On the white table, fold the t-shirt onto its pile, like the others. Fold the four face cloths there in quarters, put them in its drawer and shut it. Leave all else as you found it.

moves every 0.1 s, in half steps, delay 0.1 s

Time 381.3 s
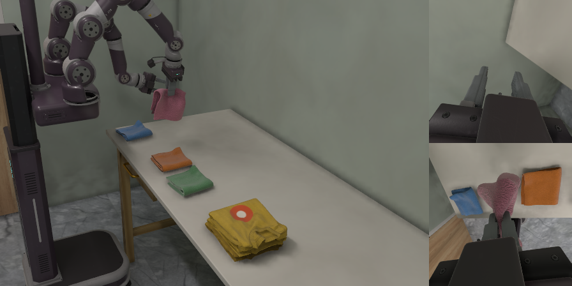C524 R458645690488597521548525416010e417541655 L447667782583534543471594482042e378582745

B456474500
B451471500
B446469500
B443467500
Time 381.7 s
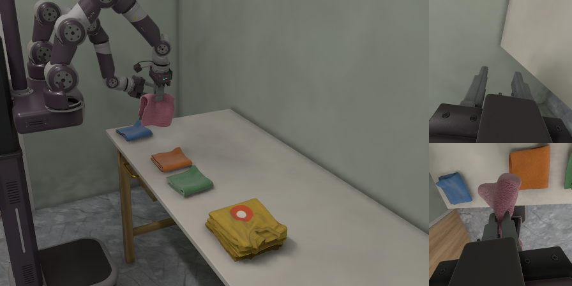C524 R447645670488597521548525416010e405541634 L436667763583534543471594482042e366582724

B440465500
B439464500
B437464500
B437464500
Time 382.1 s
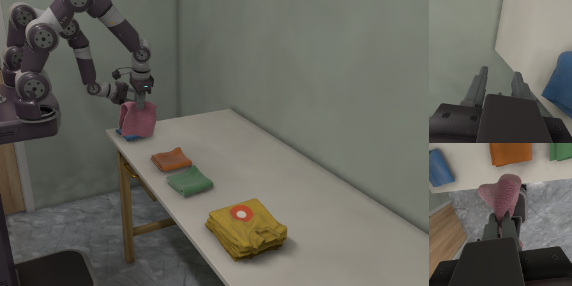C524 R431645645488597521548525416010e390541609 L420667737583534543471594482042e351582698

B439464499
B440465499
B443467500
B446469500
